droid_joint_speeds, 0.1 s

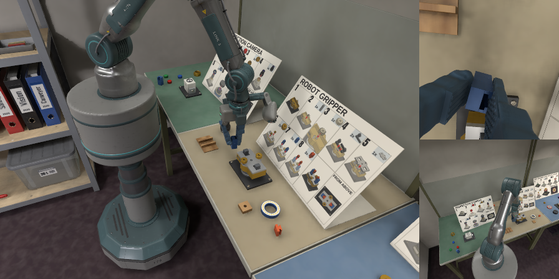R joints 50 39 112 -1 28 54, 358 -395 66, 1 -2 -100, 97 -23 2, 19. Torso joints 255. Base. Camera -60 -1055 706, 33 70 -63, 91 -42 0

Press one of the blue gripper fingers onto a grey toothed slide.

[0.02, -0.14, -0.14, 0.01, 0.33, 1.39, 0.90, 0.000, 0.000, 0.000, 0.00]
